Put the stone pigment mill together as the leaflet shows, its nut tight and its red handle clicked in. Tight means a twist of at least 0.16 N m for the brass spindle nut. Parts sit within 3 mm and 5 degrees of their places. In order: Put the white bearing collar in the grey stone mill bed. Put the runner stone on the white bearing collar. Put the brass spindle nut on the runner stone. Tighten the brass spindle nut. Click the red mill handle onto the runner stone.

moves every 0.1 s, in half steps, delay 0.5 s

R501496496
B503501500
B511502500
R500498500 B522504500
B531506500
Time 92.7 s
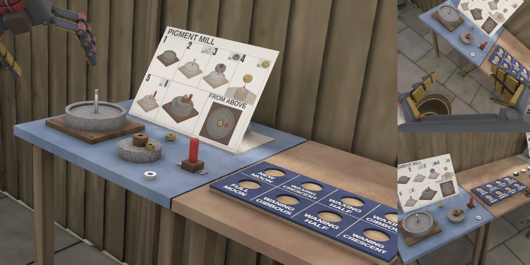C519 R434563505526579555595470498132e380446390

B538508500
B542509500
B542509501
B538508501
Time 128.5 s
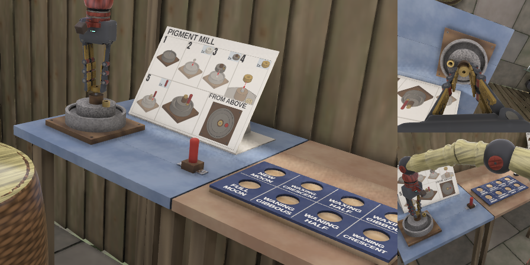C519 R431605635500600499415500553028e415500537

R501498496502612501500
R501498496501612502500
R501498496501612502500
R501498496500614500500
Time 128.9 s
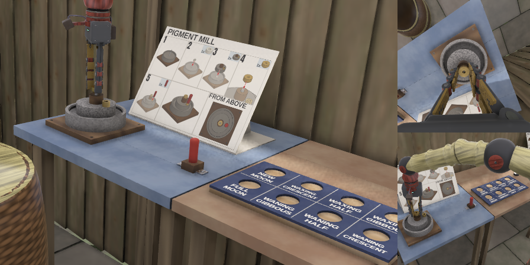C519 R431605635500600500480500598028e415500537

R501498496500614500500
R501498496500606500510
R502498494500568500509
hold
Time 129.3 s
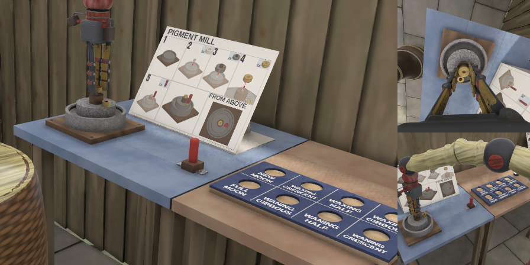C519 R431606635500600500557500582028e415499536

hold
hold
R501496496
hold
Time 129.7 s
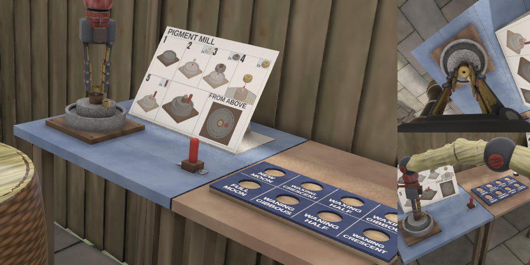C519 R431606635500600500598500520028e415499537

hold
hold
R501496498500456500500
R501496496500410500500
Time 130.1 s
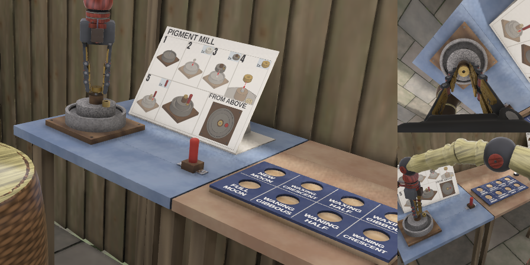C519 R431606635500600500599500515037e415499537

R501496496500386500500
R501494496500386500500
R501494496500386500500
R499496496500386500500
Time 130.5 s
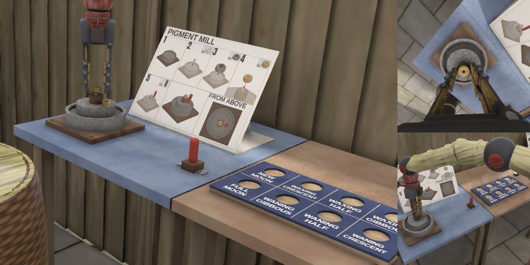C519 R431606635500600500597500526037e415499537

R499498496500384500500
R501496498500384500500
R501496496500386500500
R501496496500386500500
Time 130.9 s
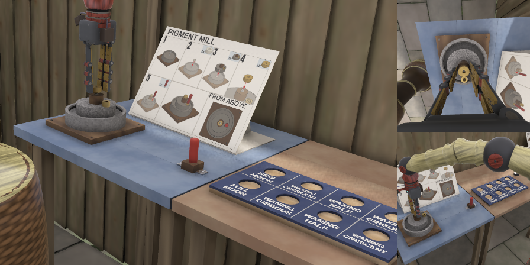C519 R431606635500600500547500588037e415498537

R501496496500386500500
R501496496500386500500
R501496496500386500500
R501496496502386501500
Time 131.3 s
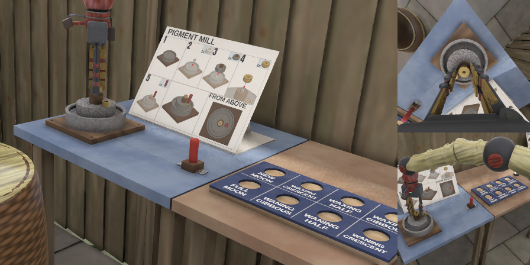C519 R431606635500600499467501595037e415498537

R499496498502386499500
R499496496501386498500
R499494496501386498500
R501496496500386500500
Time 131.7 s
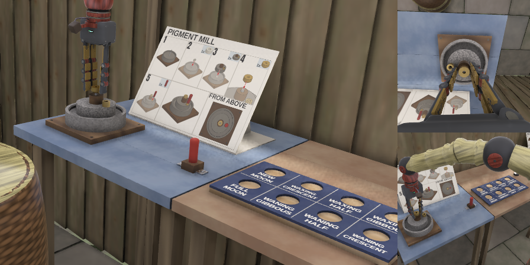C519 R431606635500600499409500540037e415498537

R501496496500384500500
R501496498500384500500
R501496498501386498500
R501496496501386498500
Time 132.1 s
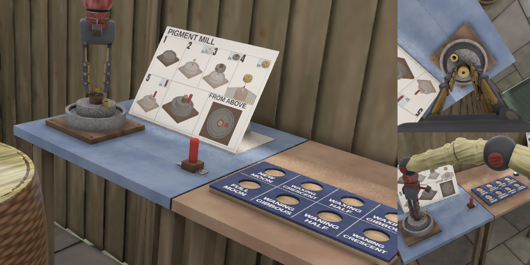C519 R431606635500600500408500461037e415497537

R499496496501386498500
R501494496500386500500
R501496496500386500500
R501496496500386500500
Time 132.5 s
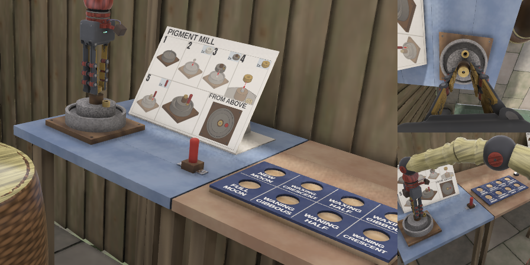C519 R431606635500600500467500406037e415497537

R499496496500386500500
R499496496500392500500
R501496496500430500500
Re500538500
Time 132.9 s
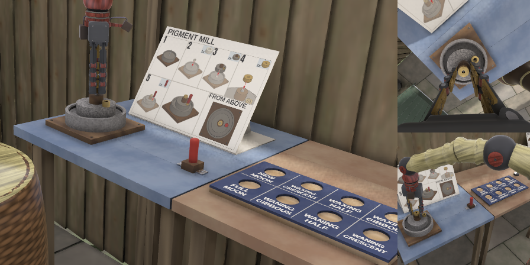C519 R431606635500600500546500411037e415497537

Re500536500
R499496496502500501463
hold
hold
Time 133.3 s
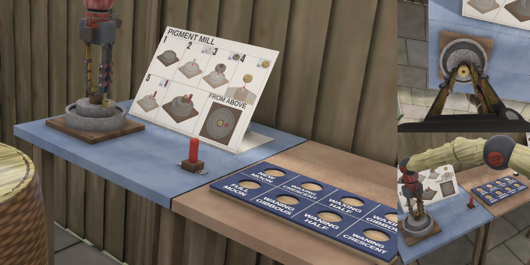C519 R431606635500600500593500462037e415497537

hold
hold
hold
hold
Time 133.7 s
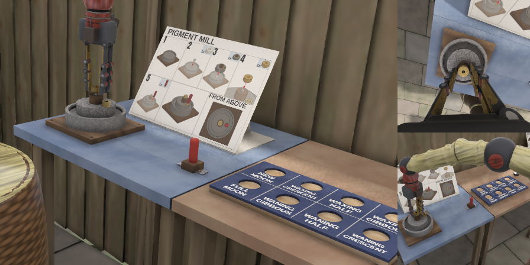C519 R431606635500600500593500464037e415499536

hold
hold
hold
hold
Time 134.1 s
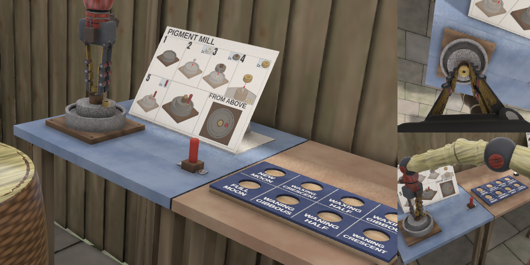C519 R431606635500600500593500464029e415499536

hold
R501496496500546500500
R503496497500592500500
R503496497500614500500
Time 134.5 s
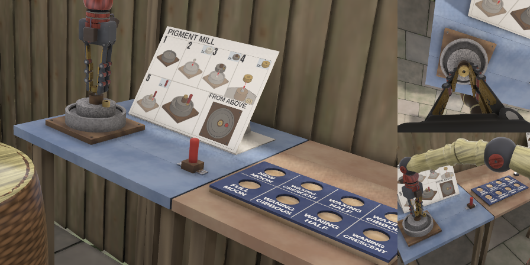C519 R431606635500600500593501464028e415499536

R503496497500616500500
R503496497500616500500
R504496495500616500500
R504496495499616502500
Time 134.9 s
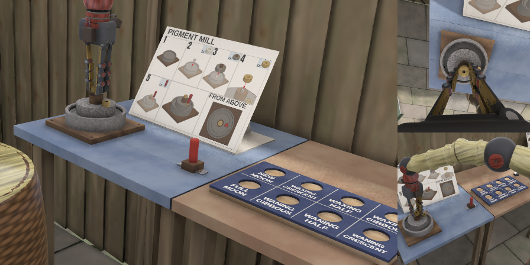C519 R431606635500600500578500437028e415499536

R504496495499616502500
R502496494500616500500
R502496494500616500500
R502496492500616500500
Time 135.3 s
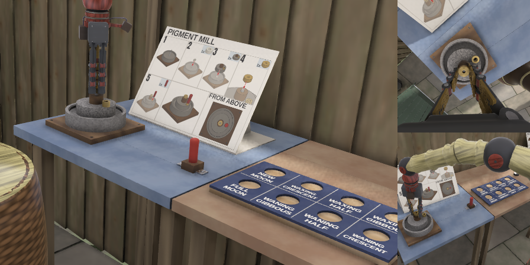C519 R431606635501600500507500400028e415498537

R502496492500616500500
R502496492499616502500
R502496492499616502500
R500496492499616502500
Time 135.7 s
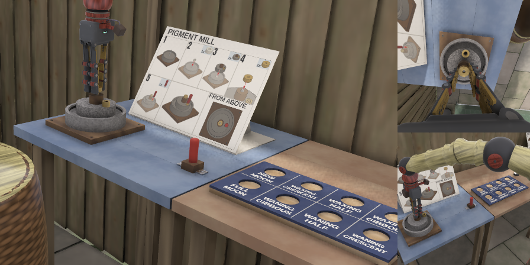C519 R431606635500600500432500427028e415498537

R500496494499616502500
R500496494499616502500
R500496494499616502500
R500496494499616502500
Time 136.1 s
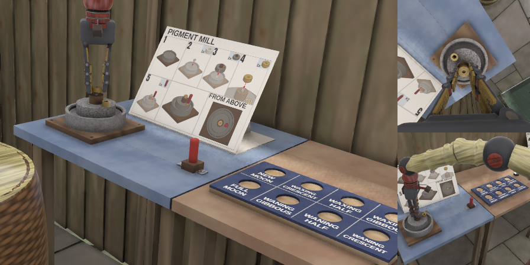C519 R431606635500600500400500500028e415498537

R500494494499616502500
R499494496501616502500
R499494496501616502500
R499494496501616502500
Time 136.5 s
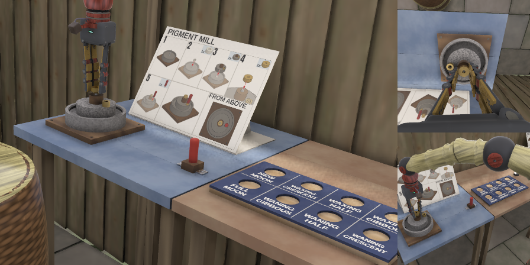C519 R431606635500600500432500574027e415498537

R499494496501616502500
R499494496500616500500
R499494496500614500500
R499494498502614501500
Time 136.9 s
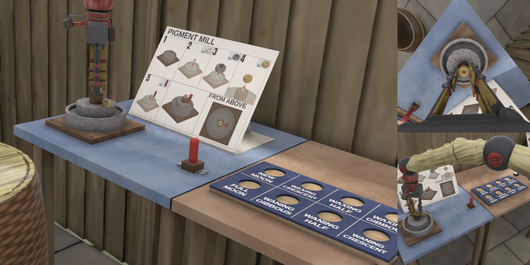C519 R431606635500600500508500600027e415498537

R501494498502608501510
R501494498502570501509
Re503538505
hold
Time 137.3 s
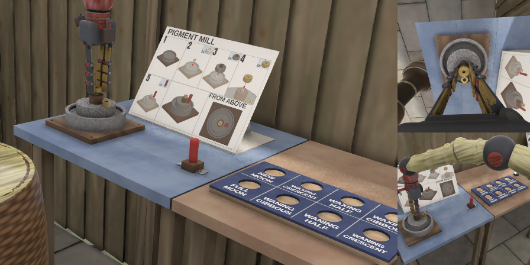C519 R431606635500600500579500561027e415497537

R501494496
R502496494500500500500
hold
hold
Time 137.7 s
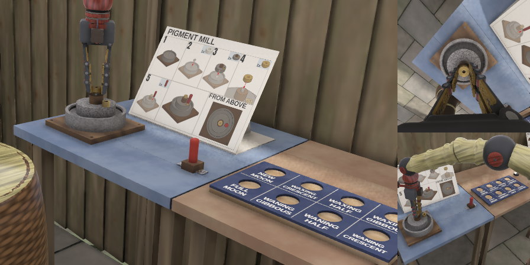C519 R431606635500600500599500514028e415498537

hold
R499496496500454500500
R499496496500408500500
R499496496500386500500
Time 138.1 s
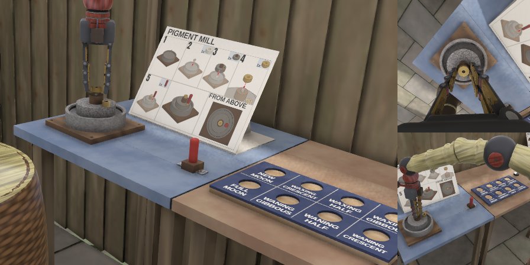C519 R431606635500600500599500514037e415498537

R501496496500386500500
R501496498500386500500
R501496498500386500500
R501496496500386500500
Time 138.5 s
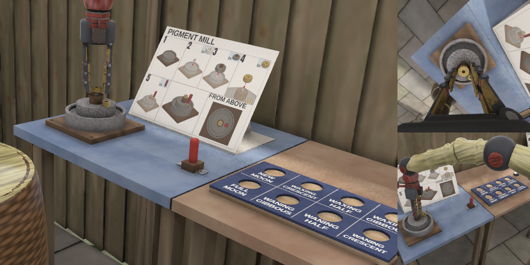C519 R431606635500600500590500544037e415498537

R501496496500386500500
R501496496500386500500
R499496496501386498500
R499496496501386498500
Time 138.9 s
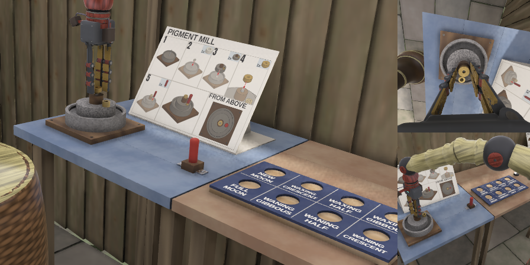C519 R431606635500600500529500596037e415498537

R501494496500386500500
R501496496500384500500
R501496496500384500500
R501496498500386500500
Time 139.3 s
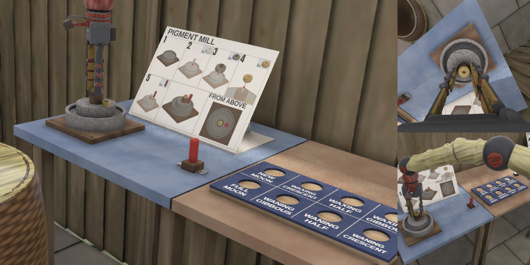C519 R431606635500600499450500586037e415498537

R501496496500386500500
R501496496501386498500
R501494496501386498500
R499494496500386500500
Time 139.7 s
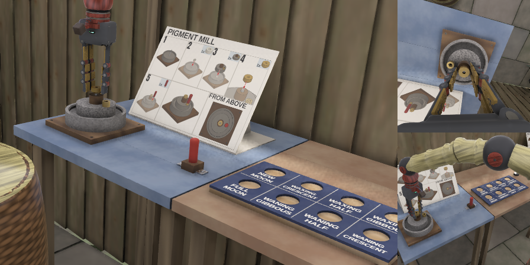C519 R431606635500600500402500521037e415497537

R499496496500386500500
R501496498500386500500
R501496498500386500500
R501496496500386500500
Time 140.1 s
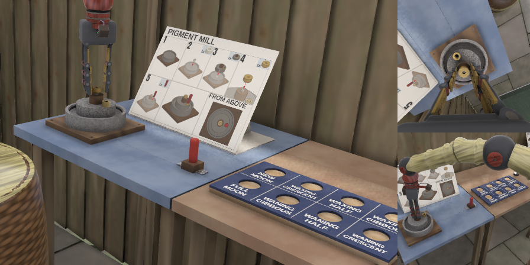C519 R431606635501600500418500443037e415497537

R501496496500384500500
R501496496502384499500
R499496496502386499500
R499496496500386500500
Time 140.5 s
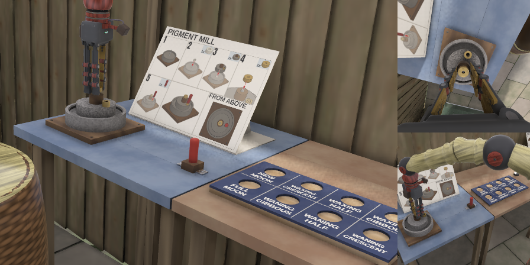C519 R431606635500600500485500401037e415497538

R501494498500394500500
R501498498500432500500
R501496496500472500500
hold
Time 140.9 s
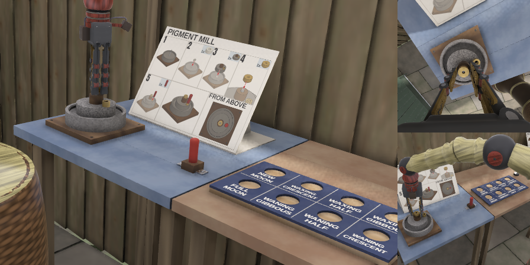C519 R431606635500600500563500422037e415496537

R501494496500500500463
Re499542498
Re499542498
Re498538499
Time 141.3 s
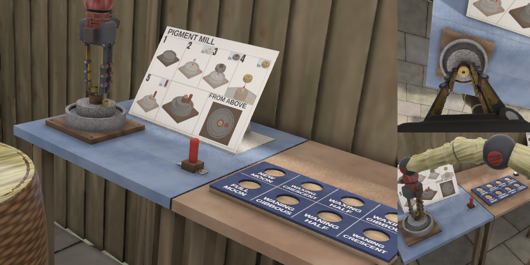C519 R431606635500600500593500463037e415497537

Re500534500
Re500534500
Re500534500
Re500534500
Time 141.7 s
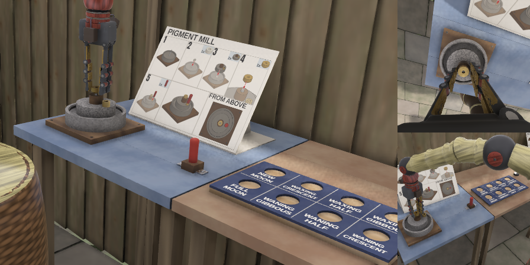C519 R431606635500600500593500463037e415497537

Re500534500
Re500534500
Re500534500
Re500534500
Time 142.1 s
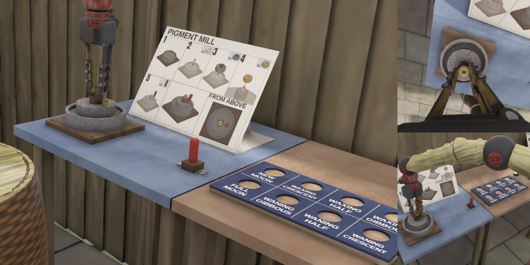C519 R431606635500600500593500463028e415497537

Re500536500
Re500536500
Re500536500
Re500536500
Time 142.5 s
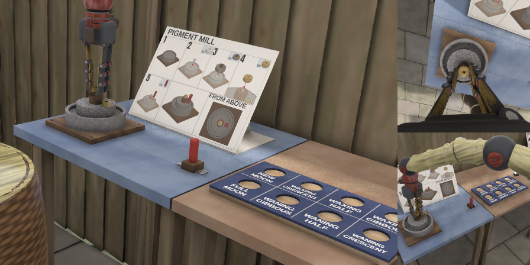C519 R431606635500600500593500463028e415497537

Re500536500
R502496494500508500500
R502496494500546500500
R502496494500588500500
R502496494500610500500
R502496494500616500500
R502496494502616501500
R502496494502616501500
R502496494500616500500
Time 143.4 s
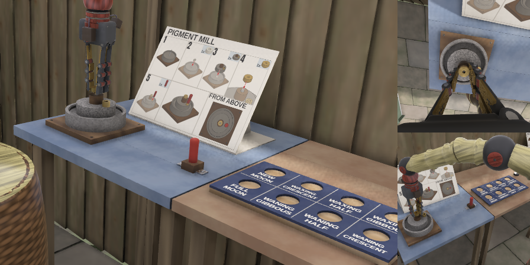C519 R431606635500600500578500437028e415497537

R502496494499616502500
R502496494501616502500
R502496494502616501500
R502496494500616500500
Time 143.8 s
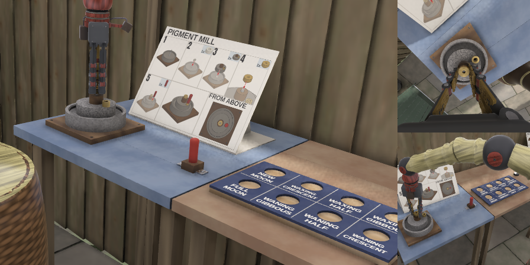C519 R431606635501600500507500400028e415497537

R500496494500616500500
R500496494500616500500
R500496494499616502500
R500496494499616502500
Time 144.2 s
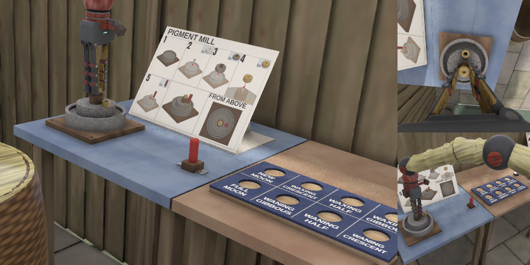C519 R431606635500600500431500427028e415497537

R500496494499616502500
R500496494499616502500
R499496496501616502500
R499496496501616502500
